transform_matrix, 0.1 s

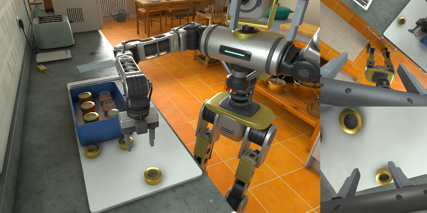R 497 -88 101, 0 0 -100, -86 51 0, 63. L 369 163 480, 0 0 -100, 0 -100 0, 110. Base. Camera 878 343 615, -62 -56 -54, -67 74 -1
right matrix: -0.507 -0.862 -0.004 0.497 -0.862 0.507 -0.004 -0.088 0.005 0.001 -1.000 0.101; gripper: 0.063
left matrix: 1.000 0.002 0.001 0.369 0.002 -1.000 0.000 0.163 0.001 0.000 -1.000 0.480; gripper: 0.110
base: 0.000 0.000 0.000

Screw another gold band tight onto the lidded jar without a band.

right matrix: -0.353 -0.936 -0.004 0.509 -0.936 0.353 -0.005 -0.049 0.006 0.002 -1.000 0.084
left matrix: 1.000 0.002 0.001 0.369 0.002 -1.000 -0.001 0.163 0.001 0.001 -1.000 0.480
